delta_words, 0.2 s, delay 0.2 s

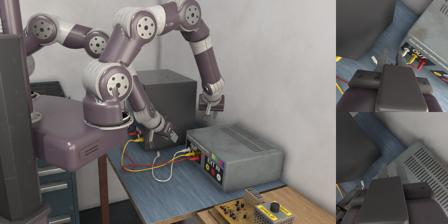R 185 397 1133, 11 74 67, 99 -1 -14, 27. L 26 485 1093, 45 67 59, 80 -1 -60, 27. Base. Camera 585, 1 33 95, 100 -3 0

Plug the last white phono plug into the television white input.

R down 1 L left 22 down 7 away 6 ccw 17 tipleft 1 B500500500
